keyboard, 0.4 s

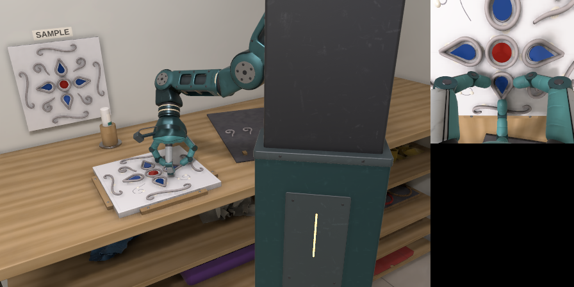R -143 523 1000, -1 100 0, 1 0 100, 43, tips 0 -30 137, 26 15 136, -26 15 136. Base. Camera 538, -2 41 91, 100 4 0

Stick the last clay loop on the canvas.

> r3 x15 thumb 0 1 -1 middle -1 0 1
